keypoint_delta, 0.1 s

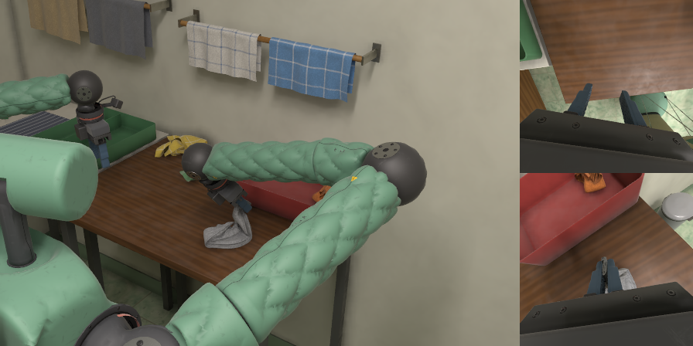R -26 821 1312, 50 80 33, 55 0 -83, 6. L -420 752 1434, 7 100 5, 59 0 -81, 50. Camera 903, 1 48 88, 100 -2 0

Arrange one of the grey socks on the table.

R473512491529483497521482502 L500500500
